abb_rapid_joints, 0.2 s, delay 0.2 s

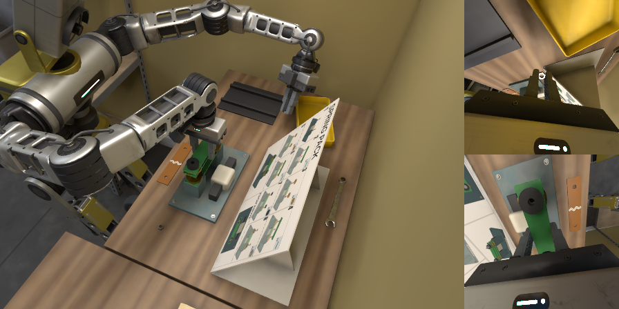R joints 111 13 -99 90 -69 86 -13, 420 5 116, 0 0 -100, -100 4 0, 35. L joints 102 34 -110 40 -44 91 59, 576 265 96, -8 -49 -87, 82 -53 22, 12. Torso joints 359. Base. Camera 686 -518 823, -21 59 -78, 93 36 2
T_ROB_R: MoveAbsJ [111.4,12.6,-99.3,89.7,-69.0,86.1,-13.2], vmax, fine, tool0;
T_ROB_R: g_MoveTo 35.3;
T_ROB_L: MoveAbsJ [101.6,33.9,-109.9,40.4,-43.8,91.1,58.8], vmax, fine, tool0;
T_ROB_L: g_MoveTo 12.3;
Set_torso [359.4];
Set_base [0.0,0.0,0.0];

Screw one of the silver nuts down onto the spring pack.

T_ROB_R: MoveAbsJ [111.3,12.7,-99.3,89.1,-69.1,86.2,-13.7], vmax, fine, tool0;
T_ROB_R: g_MoveTo 25.3;
T_ROB_L: MoveAbsJ [101.5,33.8,-109.9,40.4,-43.8,91.1,58.8], vmax, fine, tool0;
T_ROB_L: g_MoveTo 0.3;
